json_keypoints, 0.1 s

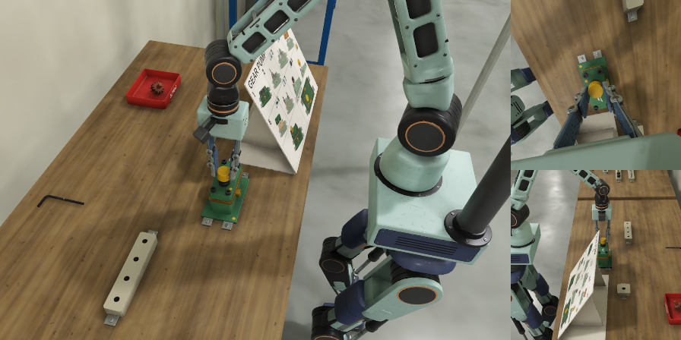R 441 61 127, 1 0 -100, 100 -1 1, 31. Base. Camera 254 703 822, 12 -68 -72, -98 -21 3
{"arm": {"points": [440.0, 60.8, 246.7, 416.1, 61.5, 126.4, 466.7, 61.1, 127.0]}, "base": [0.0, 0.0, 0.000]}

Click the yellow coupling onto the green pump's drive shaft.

{"arm": {"points": [440.0, 60.3, 237.7, 430.6, 60.7, 117.6, 450.7, 60.6, 117.7]}, "base": [-0.1, -0.2, 0.000]}
